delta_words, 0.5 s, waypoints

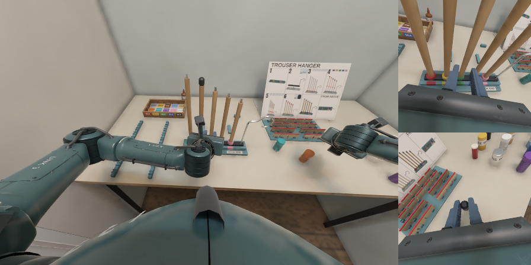R 531 400 324, 59 67 45, 61 0 -80, 17. L 42 372 354, 22 45 86, 97 -2 -23, 25. Base. Head 3 46. Camera 1288, 0 72 70, 100 0 0

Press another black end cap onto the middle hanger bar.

R left 167 up 118 away 16 tipnear 4 ccw 19 tipleft 2 close 17 L right 0 B500500500 E501500
